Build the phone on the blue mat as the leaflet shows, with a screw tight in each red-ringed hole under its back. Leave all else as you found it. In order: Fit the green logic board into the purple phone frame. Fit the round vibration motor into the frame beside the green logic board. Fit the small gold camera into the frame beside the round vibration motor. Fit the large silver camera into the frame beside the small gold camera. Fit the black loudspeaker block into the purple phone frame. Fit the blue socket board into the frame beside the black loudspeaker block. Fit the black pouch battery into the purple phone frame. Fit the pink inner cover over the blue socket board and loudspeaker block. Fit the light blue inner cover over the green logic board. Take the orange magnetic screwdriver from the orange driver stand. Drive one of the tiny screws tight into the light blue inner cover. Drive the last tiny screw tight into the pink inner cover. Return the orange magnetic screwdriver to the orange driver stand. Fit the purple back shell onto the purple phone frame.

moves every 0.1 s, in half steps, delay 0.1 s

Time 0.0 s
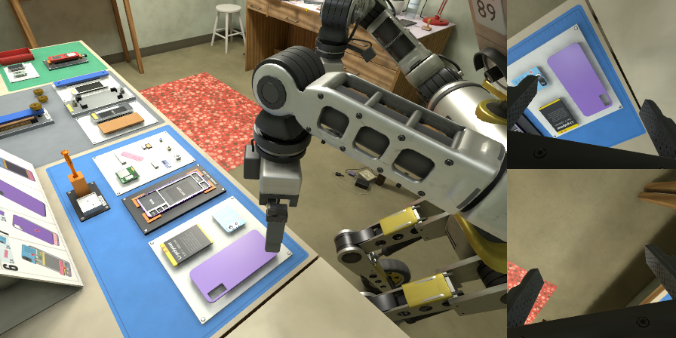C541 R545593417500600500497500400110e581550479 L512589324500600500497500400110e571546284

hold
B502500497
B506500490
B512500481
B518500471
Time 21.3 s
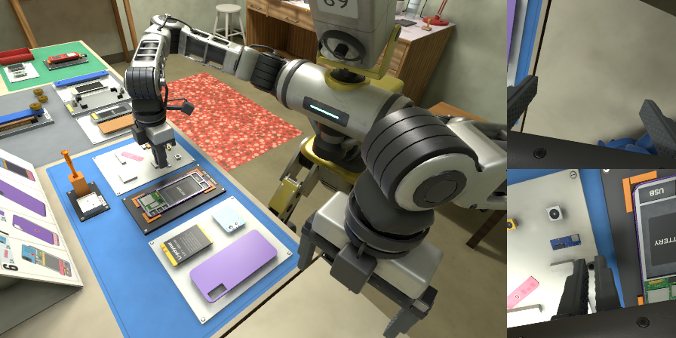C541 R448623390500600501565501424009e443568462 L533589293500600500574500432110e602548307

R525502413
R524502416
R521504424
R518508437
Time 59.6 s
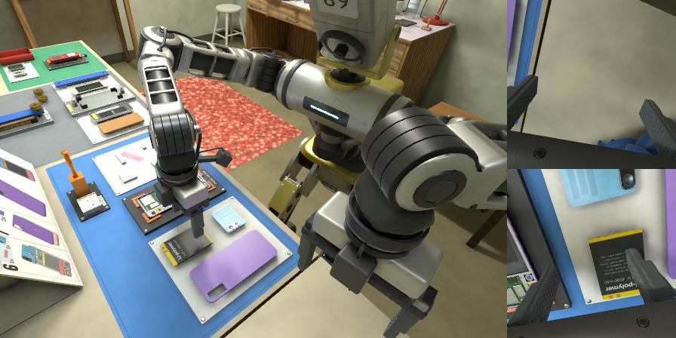C541 R472622345500600501564500423072e452562412 L533589293500600500574500432110e602548307

R502500469
R501504484
R499506494
hold
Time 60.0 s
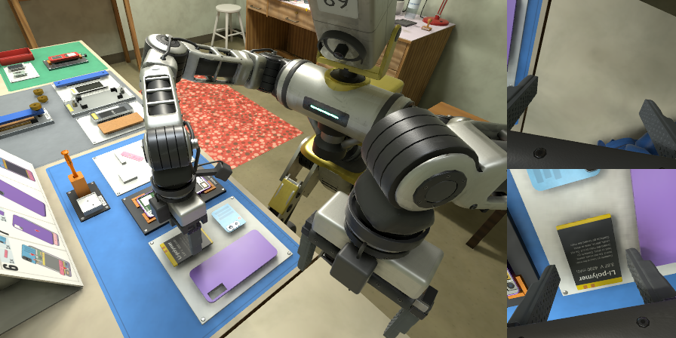C541 R472622336500600500563500423072e455563406 L533589293500600500574500432110e602548307

hold
hold
R500516502
R500528502
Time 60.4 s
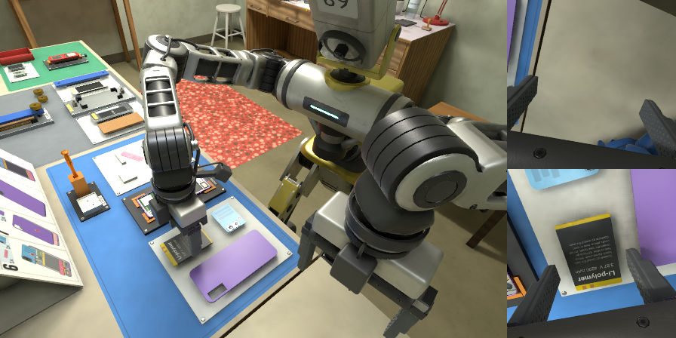C541 R472623336500600500563500423072e455563406 L533589293500600500574500432110e602548307

R500528500
R500516500
R500508500
R500504500
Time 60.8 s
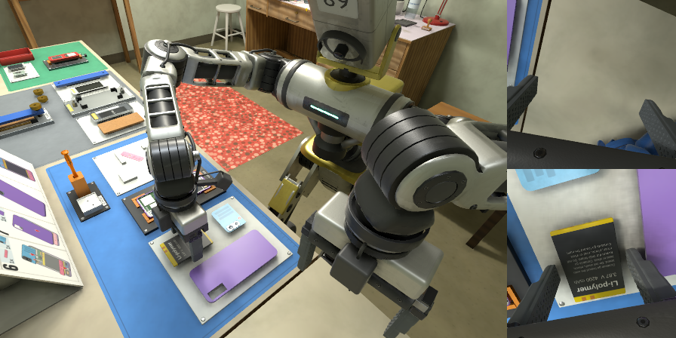C541 R472628336500600500563500423072e455565406 L533589293500600500574500432110e602548307

hold
R500500500500500500485
hold
hold
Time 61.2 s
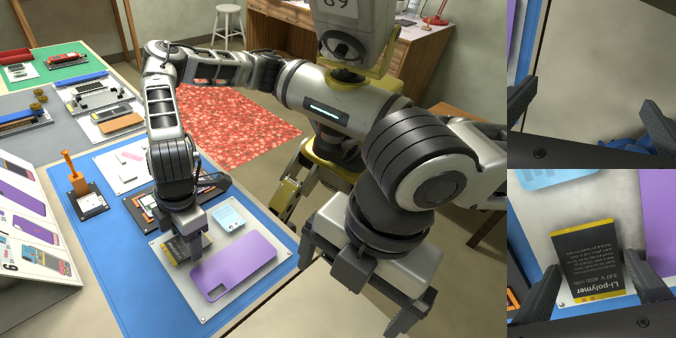C541 R472628336500600500563500423059e454566405 L533589293500600500574500432110e602548307

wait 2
R500496500
R500492500
R500486500e504486499
R500482500
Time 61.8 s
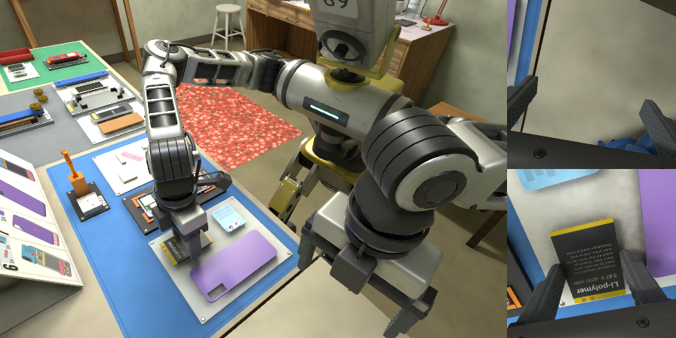C541 R472627336500600500563500423060e455565406 L533589293500600500574500432110e602548307

R502484500
R500492500
R500496500
hold
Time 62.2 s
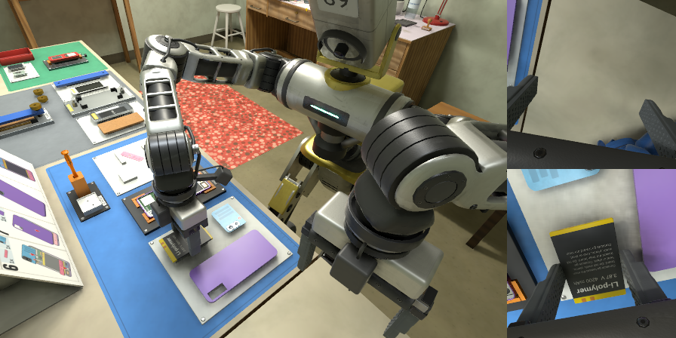C541 R472624336500600500563500423060e455563406 L533589293500600500574500432110e602548307

hold
hold
R494498522
R487494548500498500500
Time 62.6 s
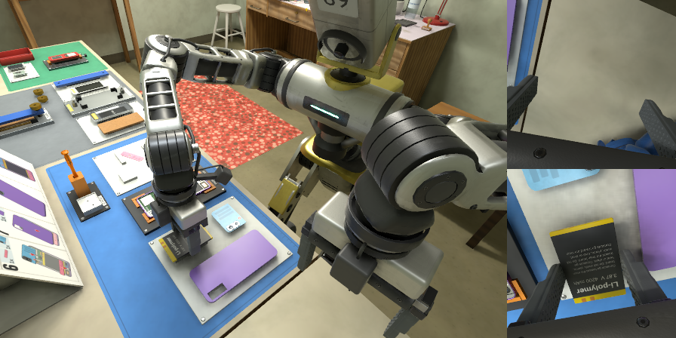C541 R472624336500600500563500423060e455563406 L533589293500600500574500432110e602548307

R480494571
R475498587
R473500595502500500500
R474500593
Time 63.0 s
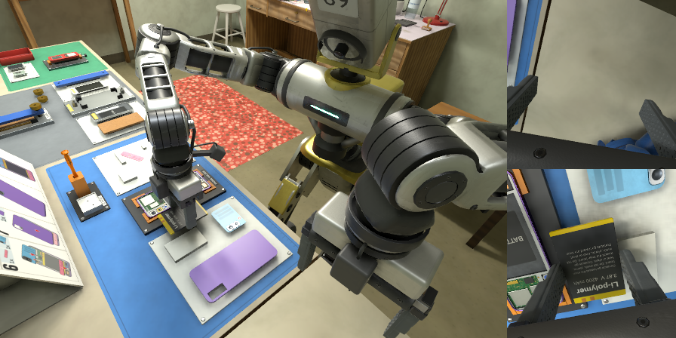C541 R468624353500600499564500423060e448562420 L533589293500600500574500432110e602548307

R478504582e482500579
R481508569
R486508550
R491510535
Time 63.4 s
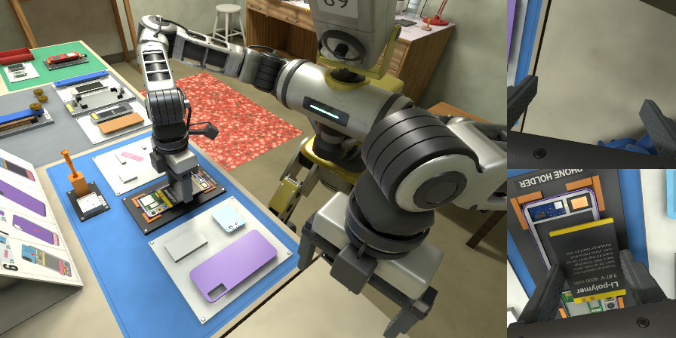C541 R463624369500600500564500423060e443562438 L533589293500600500574500432110e602548307

R495510517
R499510504
hold
hold
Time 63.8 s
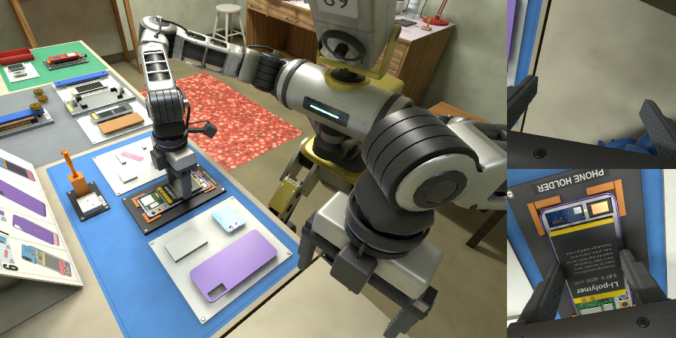C541 R462627373500600500564500423060e442564442 L533589293500600500574500432110e602548307

hold
R500500500500498500500
R500502498
hold
R500502500500500500506
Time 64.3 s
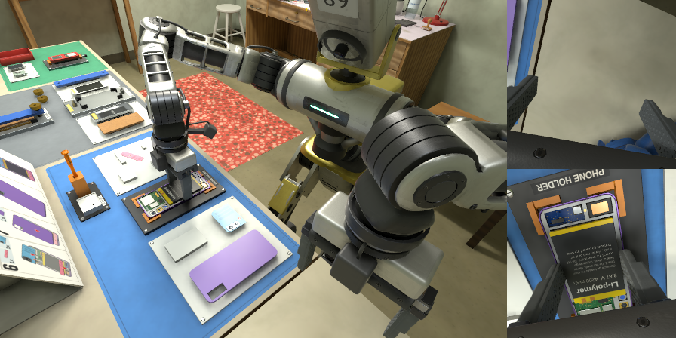C541 R462627373500600500565500424060e442564442 L533589293500600500574500432110e602548307

hold
hold
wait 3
R500498500
R500494500500500500464
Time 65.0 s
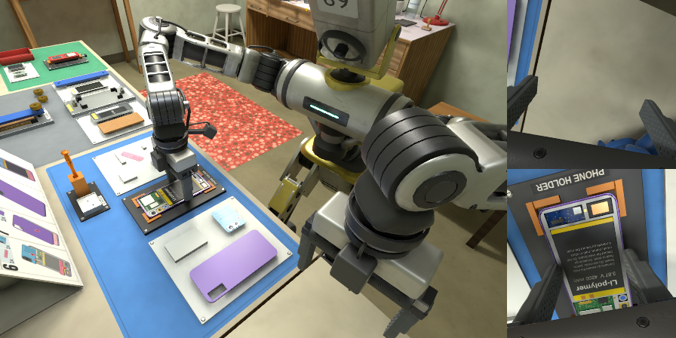C541 R462627373500600500565500424066e442564442 L533589293500600500574500432110e602548307

hold
hold
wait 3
R500502500
R500504500
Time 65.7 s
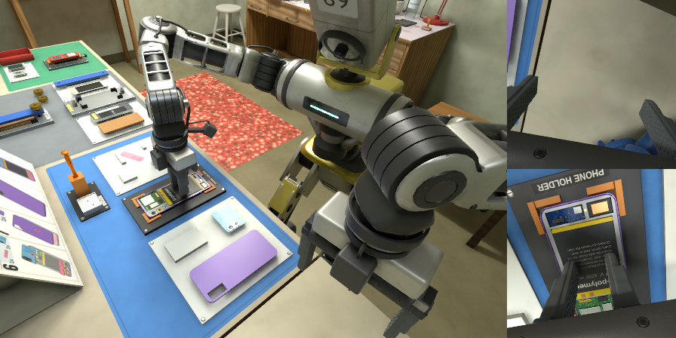C541 R462626373500600500565500424030e442564442 L533589293500600500574500432110e602548307

R500508502
R500512502
R500516500
R500524500
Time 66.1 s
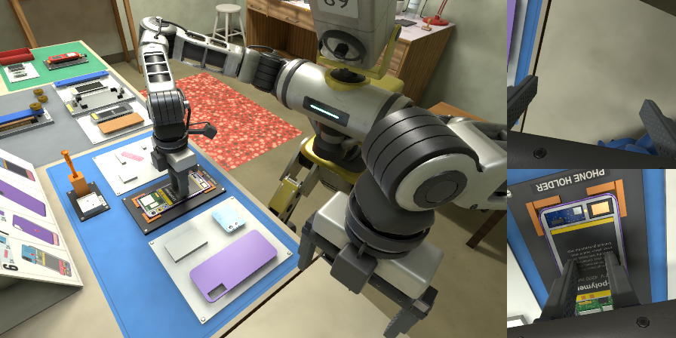C541 R462627373500600500565500424030e442564442 L533589293500600500574500432110e602548307

R500528500
hold
R500528502
hold
hold
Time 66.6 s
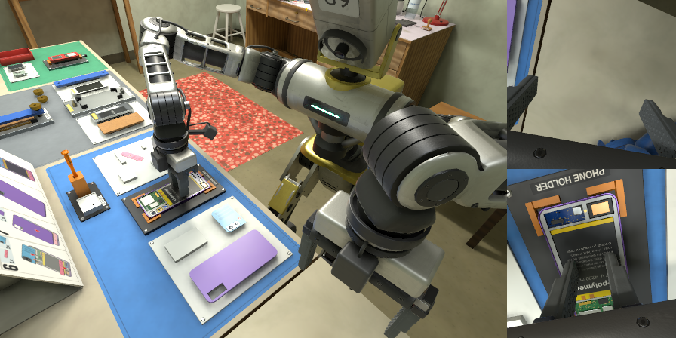C541 R462628373500600500565500424030e442565442 L533589293500600500574500432110e602548307

R500512500
R500498502
R493488507
R484478513500502500500
R476480521500514500500e502490530
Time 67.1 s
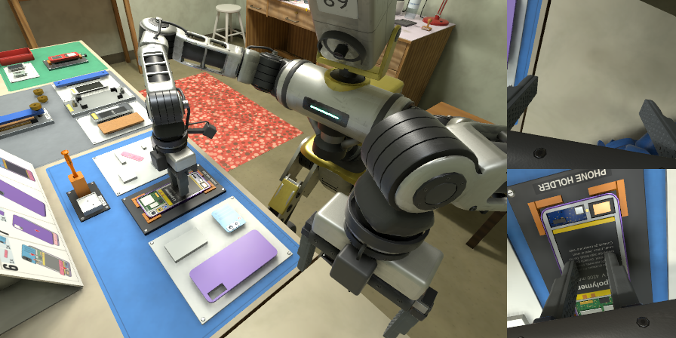C541 R462626374500600500565500424030e442565443 L533589293500600500574500432110e602548307

R465488530500530500497
R450492543500546500500
R437494554500558500500
R434498558500562500500
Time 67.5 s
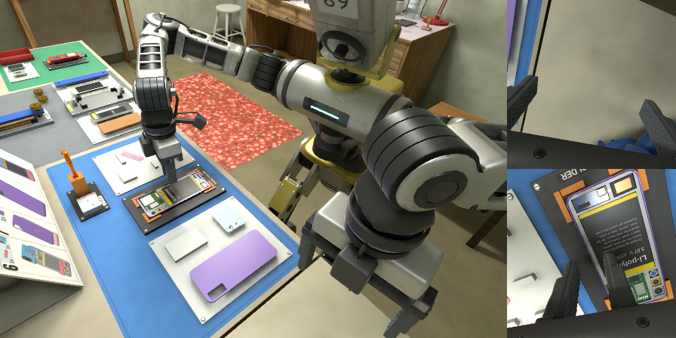C541 R454623381500600500547500412027e442564452 L533589293500600500574500432110e602548307

R434500556500562502497
R432500557500562502500e509512555
R434500556500560500500
R443500550500552500500
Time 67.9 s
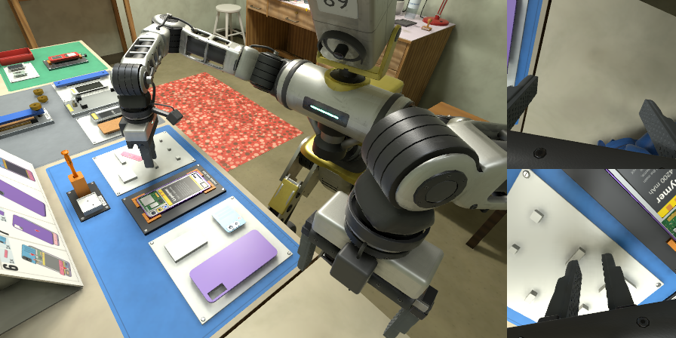C541 R441623392500600500507500400024e444568466 L533589293500600500574500432110e602548307

R454502542502544500500
R465504530502532502500
R475506519500522502500
R488508511
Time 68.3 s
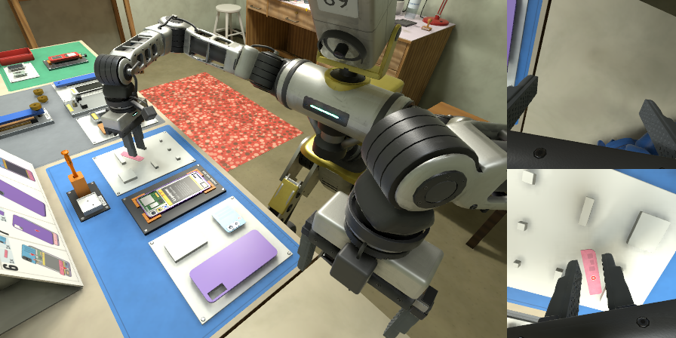C541 R428623403500600500467500406024e445571473 L533589293500600500574500432110e602548307

R496508503500502500500
hold
hold
hold
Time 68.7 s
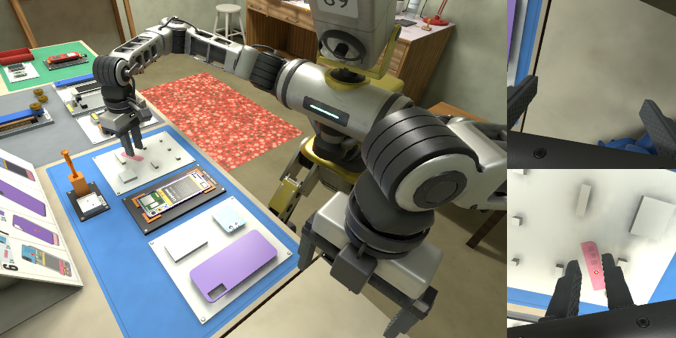C541 R427625404500600500463500407024e446572474 L533589293500600500574500432110e602548307

R500510500
R500518500
R500524500
R500524500
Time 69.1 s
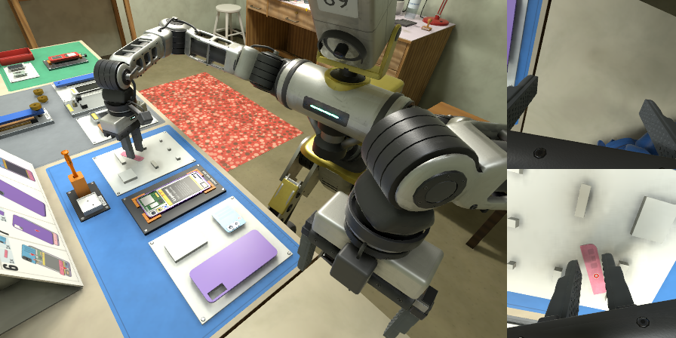C541 R426627404500600500463500407024e445573474 L533589293500600500574500432110e602548307

R500518500
R500508500
hold
R500502500
R500502500500500500492
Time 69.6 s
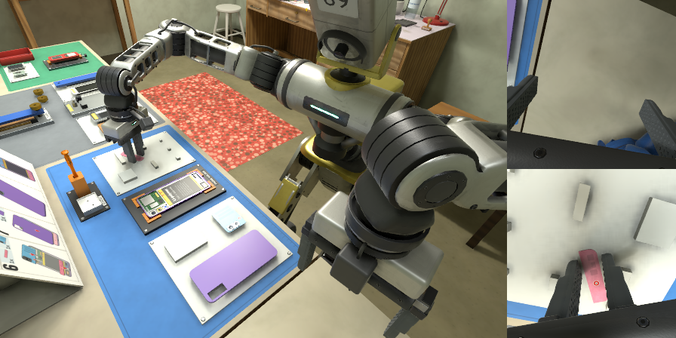C541 R426630404500600500463500407024e445574474 L533589293500600500574500432110e602548307

hold
hold
hold
R499502504500504500500
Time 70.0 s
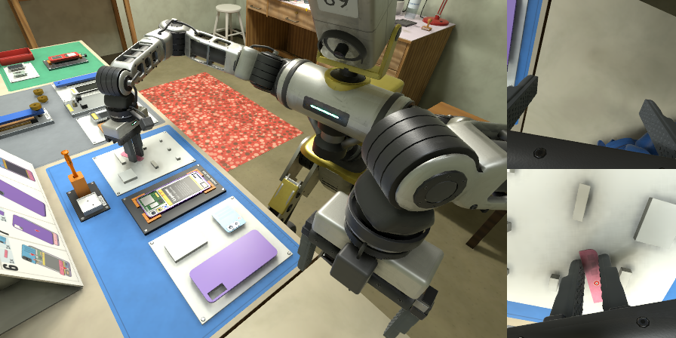C541 R426630404500600500463500407017e445574474 L533589293500600500574500432110e602548307

R494502509500512500500
R487502517500520500500
R482502522500526500500
R481502526500532500500
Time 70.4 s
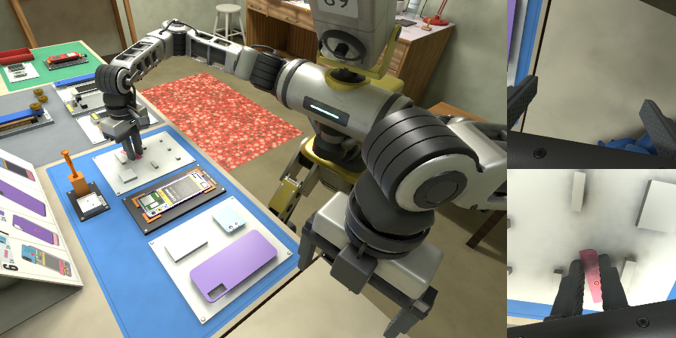C541 R425630407500600500453500412017e446574475 L533589293500600500574500432110e602548307

R479502527500534500500
R480502524500530500500
R484502522500526500500
R487502517500520500500
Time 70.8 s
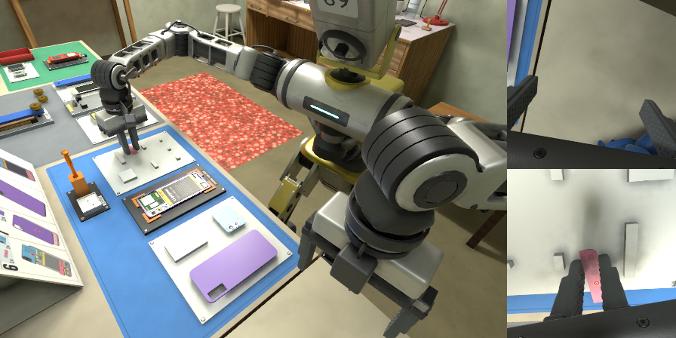C541 R421630412500600500434500425017e447576479 L533589293500600500574500432110e602548307

R492502512500512500500
R495502507500506500500
hold
hold
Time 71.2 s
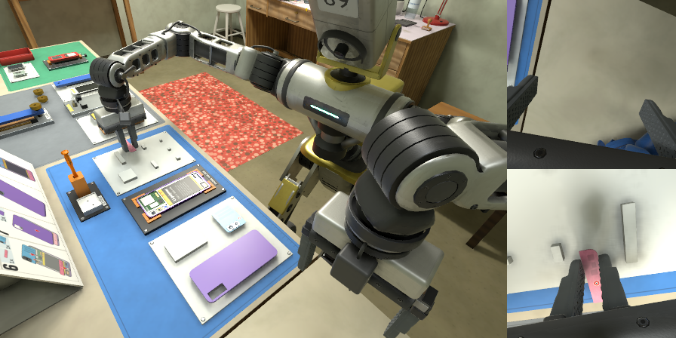C541 R419630414500600500428500431017e448577480 L533589293500600500574500432110e602548307

hold
R500502498500500500505
hold
hold
R500502500
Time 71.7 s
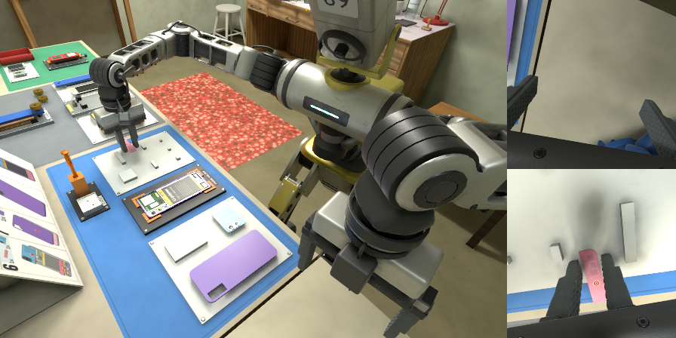C541 R419630414500600500428500431022e448577480 L533589293500600500574500432110e602548307

R487502515
R463502540
R458502543
R476502523
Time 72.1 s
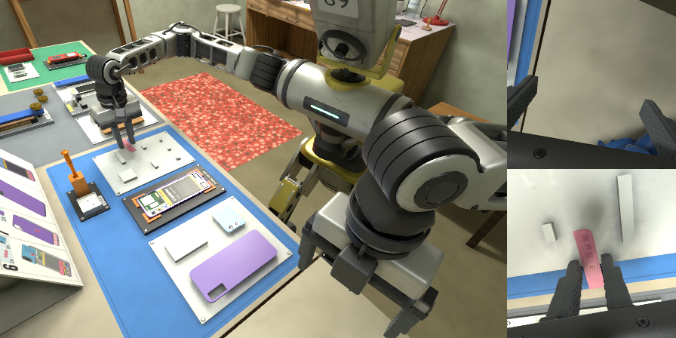C541 R414630420500600500428500431022e449578482 L533589293500600500574500432110e602548307

hold
hold
R502500500500500500491
hold
R500500500
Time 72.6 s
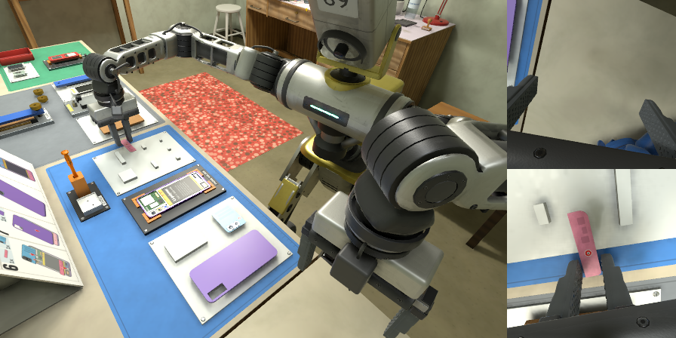C541 R412631421500600500428500431017e449579483 L533589293500600500574500432110e602548307

hold
hold
R500496500
R500490500
R500478498e499490496
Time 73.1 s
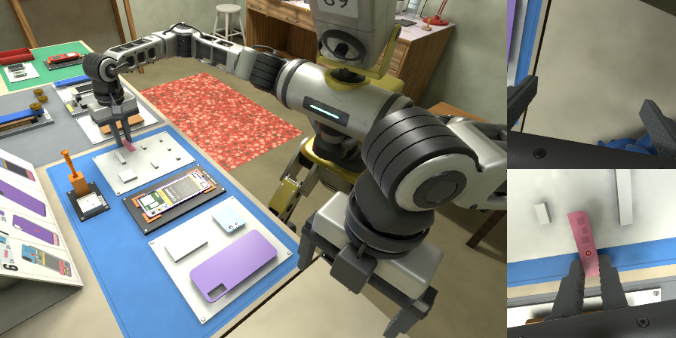C541 R413630421500600500428500431017e449579483 L533589293500600500574500432110e602548307

R500470500e499488496
R500476500e500494498
R500488500e500496498
hold
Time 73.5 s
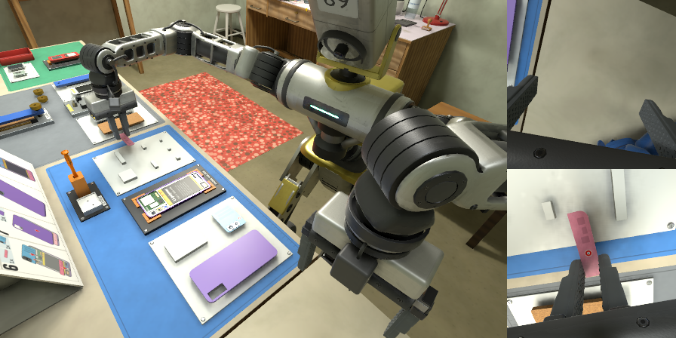C541 R412625421500600500428500431017e449577483 L533589293500600500574500432110e602548307

hold
hold
R501500457500506500500
R500500418500510500500
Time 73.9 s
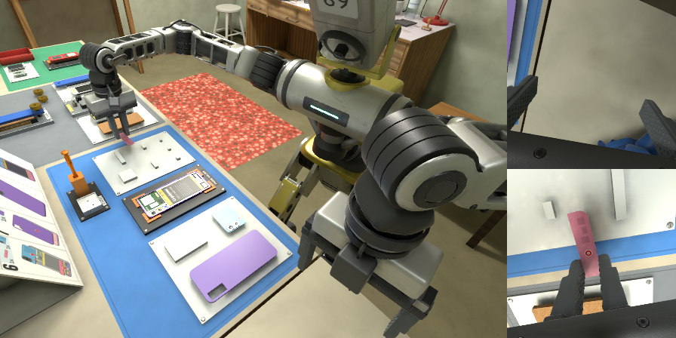C541 R412625421500600500428500431017e449577483 L533589293500600500574500432110e602548307

R499508427500508502500
R500516459498506500500
R501516484
R499512496
